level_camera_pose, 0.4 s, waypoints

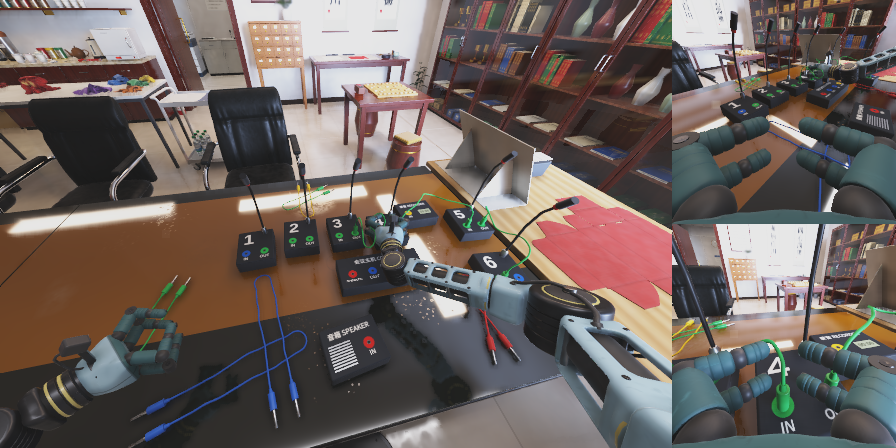R 162 502 556, 4 11 99, 100 -2 -4, 24, tips 19 -20 109, 19 20 109, -19 20 109, -19 -20 109. L -305 434 186, 59 17 79, 80 1 -60, 24, tips 19 20 109, 19 -20 109, -19 -20 109, -19 20 109. Base. Head 0 44. Camera 598, 0 69 72, 100 0 0
R540625389504511599600498496024t500500500i500500500m500500500r500500500 L424609297559517579580501440024t500500500i500500500m500500500r500500500 B500500500 E500500

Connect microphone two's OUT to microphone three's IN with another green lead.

R547617349 L424609296559517579580501440024
